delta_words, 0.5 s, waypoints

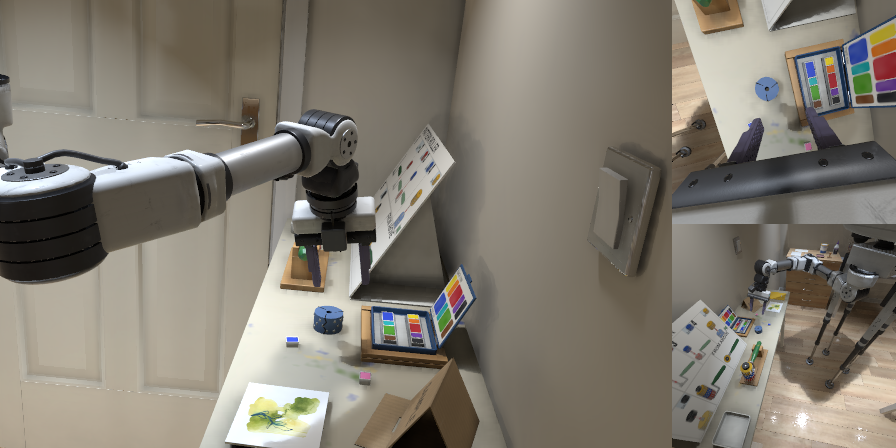R 37 349 844, 17 94 28, 99 -16 -6, 60. Base. Camera 464, 3 31 95, 100 -9 0

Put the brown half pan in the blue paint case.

done
